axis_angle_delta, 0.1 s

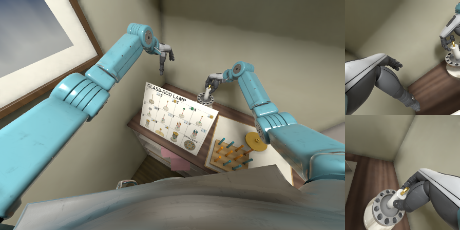R 600 -304 207, -5 20 -98, 97 24 0, 17, tips 15 25 124, 15 68 126, 7 45 64. L 656 -57 355, 10 -11 -99, -80 58 -15, 96, tips 15 12 123, 21 -106 124, 4 -106 125. Base. Camera 100 -10 701, 57 -8 -82, -14 -99 0

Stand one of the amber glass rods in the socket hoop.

right position: 0.0 0.0 0.0; gripper: 2.1; thumb: 0.0 -0.3 0.0; index: 0.0 0.4 0.0; middle: -0.1 -0.2 0.7
left position: 0.0 0.0 0.0
base: 0.0 0.0 0.0
